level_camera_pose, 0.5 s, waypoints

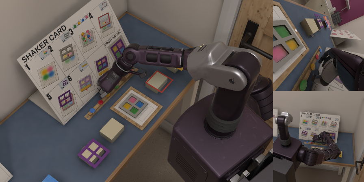R -114 1123 772, -30 93 21, -61 -1 -79, 12, tips 14 22 90, 14 56 91, 5 37 62, -8 34 56, -18 33 50. Base. Camera 1150, 0 82 57, 100 0 0
R472781443470593521439499421012t500500500i500500500m500500500r500500500l500500500 B500500500

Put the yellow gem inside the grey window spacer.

R472785443471593521439498421012i500501500r500501500
